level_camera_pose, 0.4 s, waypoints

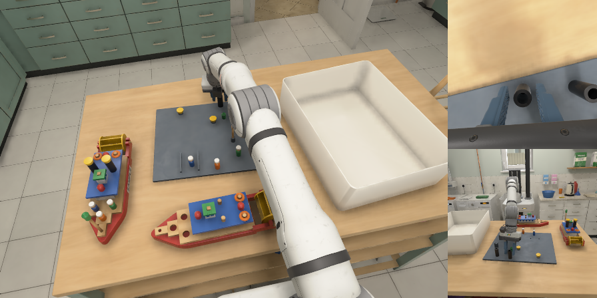R -49 744 824, 2 96 29, 100 0 -6, 36. Base. Camera 796, -4 79 61, 100 5 0
R488686456502596529600500494036 B500500500

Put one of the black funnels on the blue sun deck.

R488687456
